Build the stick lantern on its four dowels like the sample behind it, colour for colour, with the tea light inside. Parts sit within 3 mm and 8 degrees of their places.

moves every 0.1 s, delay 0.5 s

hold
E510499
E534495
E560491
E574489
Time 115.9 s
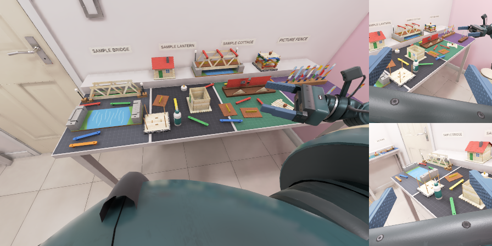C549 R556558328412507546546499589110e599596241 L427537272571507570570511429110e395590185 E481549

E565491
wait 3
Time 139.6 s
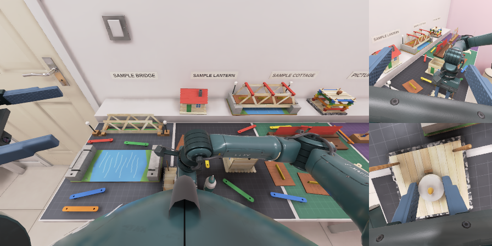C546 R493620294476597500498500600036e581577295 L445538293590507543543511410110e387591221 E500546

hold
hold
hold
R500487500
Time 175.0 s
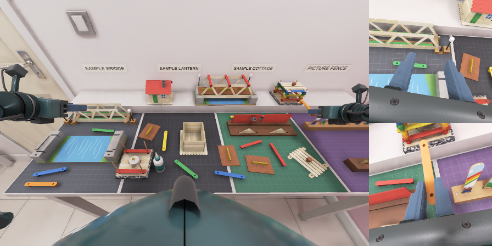C546 R641600364500564577600500499013e632544249 L408575340515564575598500480044e364531233 E500546

B480515500
B469522499
B461528499
B456531499
B453534499
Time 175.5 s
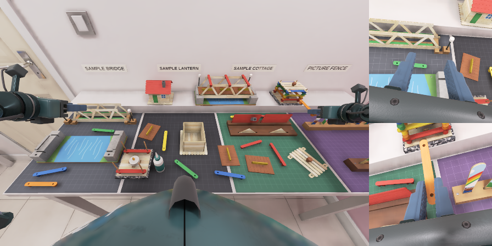C546 R641600364500564577600501500013e631544248 L408575340515564575598500480044e363531232 E500546

L500500499 B454534499
B457532499
B462527500
R501501501499500500500 B470521500
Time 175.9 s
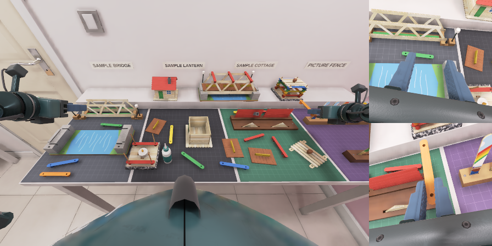C546 R641600364500564577600501499013e630544247 L408575340515564575598500480044e362531230 E500546

B479515500
R500501501 B490507499
R500502501
hold
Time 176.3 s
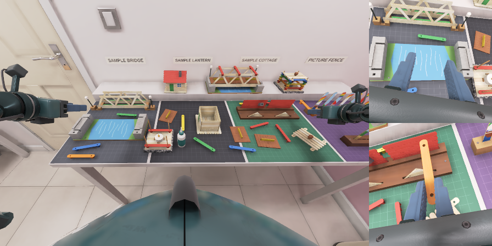C546 R641600364500564577600500499013e631544248 L408575340515564575598500480044e363531231 E500546

hold
hold
hold
hold
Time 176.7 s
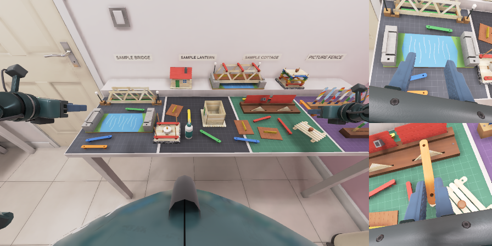C546 R641599364500564577600500499013e632544250 L408575340516564575598500480044e365531233 E500546

hold
hold
R489496499
R477493498
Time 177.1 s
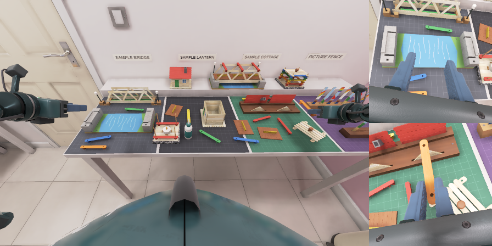C546 R641600364500564576600500499013e632544249 L408575340515564575598500480044e364531233 E500546

R463488497
R454485496
R448484496
R447484496
R446485496
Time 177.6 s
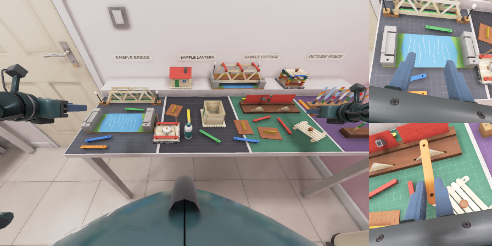C546 R636598363500564576600500499013e632544248 L408575340515564575598500480044e364531233 E500546

R445486495
R445488495
R445490496
R444493496
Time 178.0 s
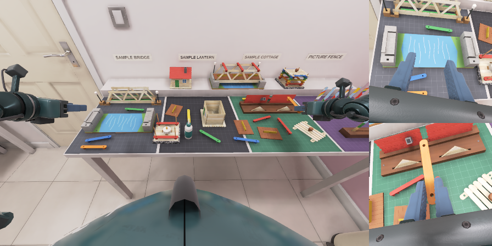C546 R616592361500565576600500499013e632542247 L408575340515564575598500480044e364531233 E500546

R444495495e491508527
R444497495e488509531
R444499495e484511535
R444501495
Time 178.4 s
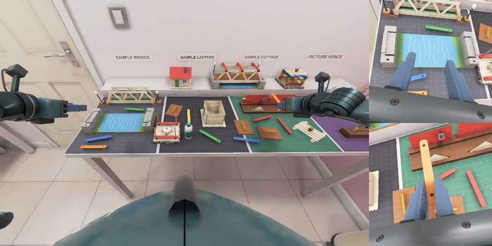C546 R592587359500564576600500499013e631545252 L408575340515564575598500480044e364531233 E500546

R443500495
R443500495
R444500495
R444500495e462511539
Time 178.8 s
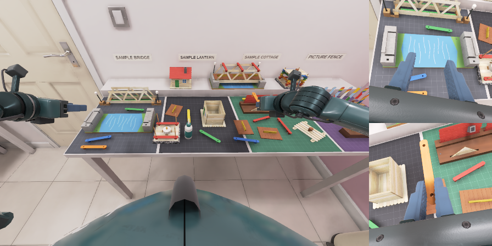C546 R569585357500564576600500499013e626549265 L408575340515564575598500480044e364531233 E500546

R443500495e457509538
R443500495e453507536
R444501494
R444503495e450501529
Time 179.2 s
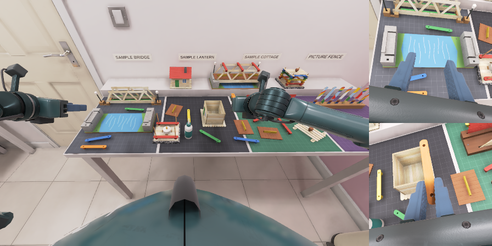C546 R545585354500564576600500500013e614556282 L408575340515564575598500480044e364531233 E500546

R444506495e449488528
R446511495e451479525
R449516495500501500500e451479520
R452521495e452485514
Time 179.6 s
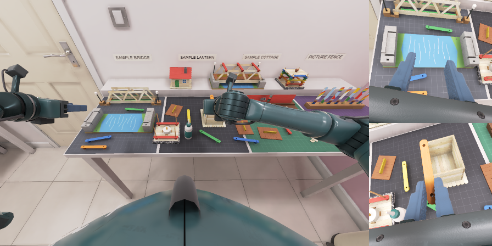C546 R521585352500565576600500499013e595559297 L408576340515564575598500480044e364531233 E500546

R458523496500500501500e456488509
R469520497e468496504
R481514498e480502501
R491507499
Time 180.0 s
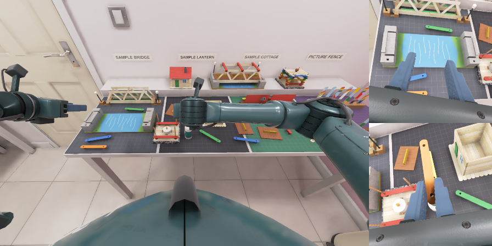C546 R499589350501564576600500499013e574553308 L408575340515564575598500480044e364531233 E500546

R497503500
hold
R500500499
R501500499
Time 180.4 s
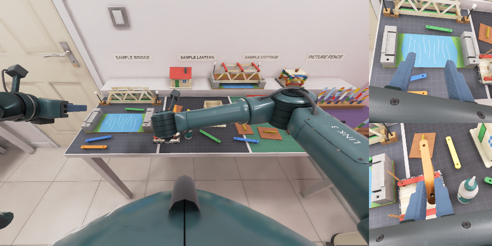C546 R485598349501565576600500498013e559551310 L408576340515564575598500480044e364531233 E500546

R506502497500499499500
R510504495500498499500
R509505496500498499500
R506505497
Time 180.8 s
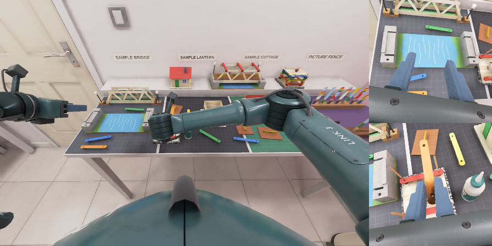C546 R484598348501565576600501499013e558551310 L408576340515564575598500480044e364531233 E500546

R503505498
R501505500
R500505501
R500505500
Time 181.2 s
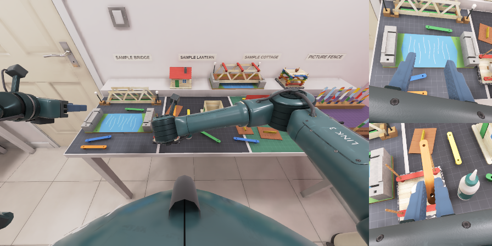C546 R487600347500565576600500501013e562551310 L408575340515564575598500480044e364531233 E500546

hold
hold
hold
hold
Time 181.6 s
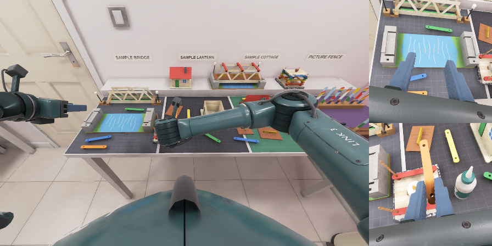C546 R488602347500565576600499501013e562552310 L408576340515564575598500480044e364531233 E500546

hold
R501500500
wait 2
R501508500
R501516500
R501523500e496502500
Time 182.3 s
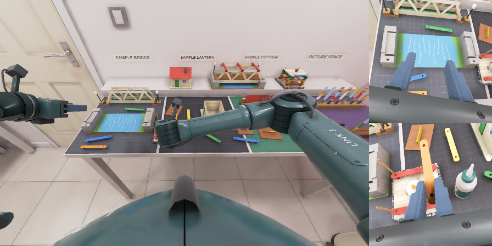C546 R488602347500565576600499501013e562553310 L408576340515564575598500480044e364531233 E500546

R500525500e493498501
R500523500e493501500
R500519500500500500500e494501500
R500513500e495497501
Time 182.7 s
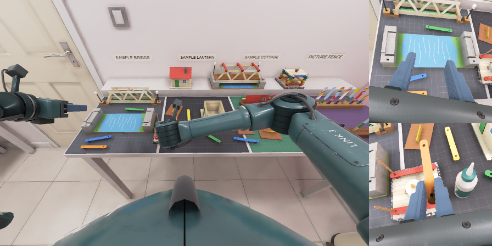C546 R488606347499564576600499501013e562555309 L408576340515564575598500480044e364531233 E500546

R500508500e495497501
R500504500e497497501
R500502500500500500510
R500500500500500500507
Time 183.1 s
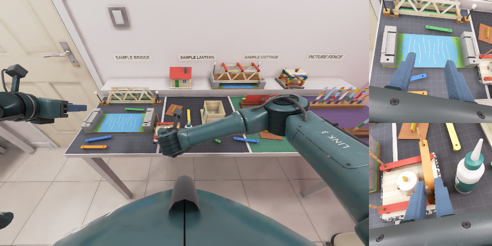C546 R488615346500565576600499501013e560555309 L408576340515564575598500480044e364531233 E500546

hold
hold
hold
hold
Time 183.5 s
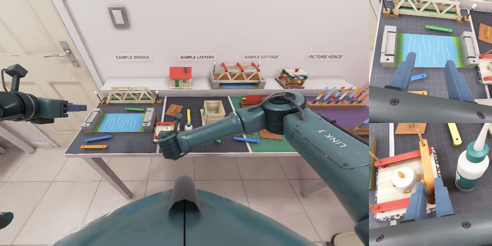C546 R488617347500564577600499501018e558553310 L408575340515564575598500480044e364531233 E500546

R500489496 L499507499499508500500
R500477491 L497514499498515501500
R500465487 L495517498497518501500
R503460485500500500524 L495518498497519501500
R517463488500499500500 L496517498498519502500
R534473493500498500500e537479497 L496517498499519502500
